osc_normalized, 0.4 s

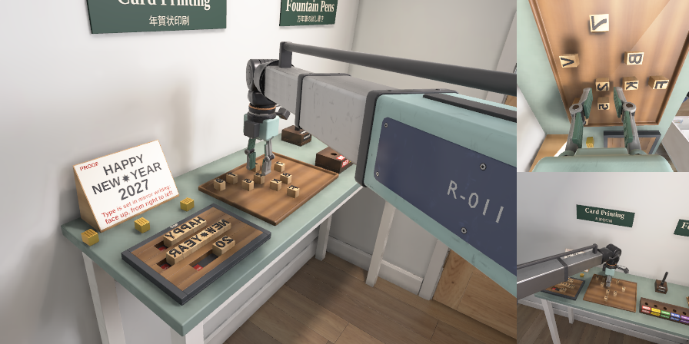R 184 -786 53, 0 0 -100, -72 69 0, 36. Base. Camera 294 6 434, -12 -89 -44, -99 11 5

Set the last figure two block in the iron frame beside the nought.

[0.001, 0.002, -0.049, 0.001, 0.000, 0.015, 0.25, 0.000, 0.000, 0.000]
